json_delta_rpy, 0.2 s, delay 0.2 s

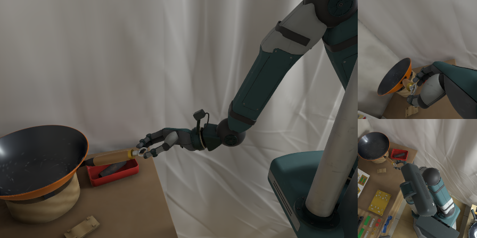R 169 541 1005, -39 88 -26, 91 33 -24, 35, tips 15 22 124, 24 71 125, 6 72 125. Base. Camera -425 505 1468, 85 -8 -52, -9 -100 1

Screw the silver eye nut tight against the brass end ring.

{"arm": {"position": {"x": -1.3, "y": 0.6, "z": 1.3}, "rotation": {"roll": -6.1, "pitch": -21.6, "yaw": 9.5}, "grip": 0.36}}
